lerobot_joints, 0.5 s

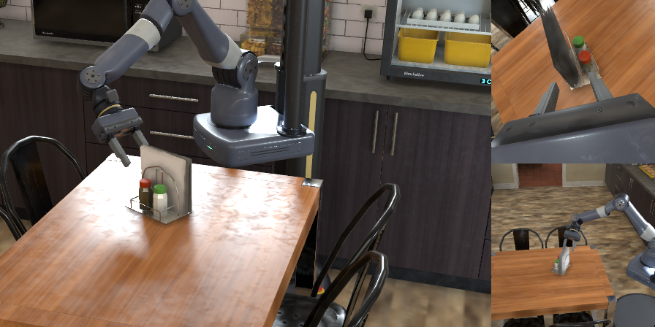R joints -26 52 65 54 70 -107, 499 402 103, -27 71 -65, 94 35 -2, 57. Torso joints 446. Camera 1037 2112 846, -40 -83 -39, -91 42 3
{"j1.pos": -25.8, "j2.pos": 51.9, "j3.pos": 64.6, "j4.pos": 54.2, "j5.pos": 69.9, "j6.pos": -106.9, "grip.pos": 52, "t1.pos": 445.7}

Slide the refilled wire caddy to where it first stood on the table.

{"j1.pos": -27.7, "j2.pos": 52.3, "j3.pos": 64.4, "j4.pos": 54.8, "j5.pos": 68.4, "j6.pos": -106.1, "grip.pos": 52, "t1.pos": 445.7}
